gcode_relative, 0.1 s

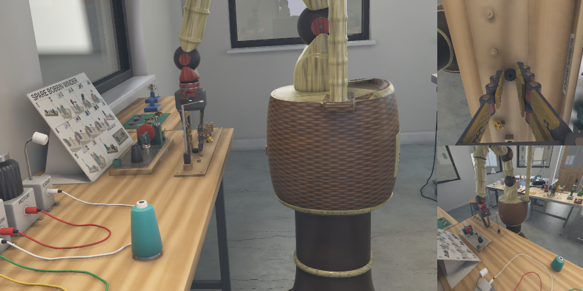R 427 58 35, -1 0 -100, 99 13 -1, 19. Base. Camera -76 1525 471, 27 -92 -28, -96 -26 -7

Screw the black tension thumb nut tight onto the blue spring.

G91 G1 X3.1 Y1.3 Z8.0 A0.0 B0.1 C2.3 S11.9
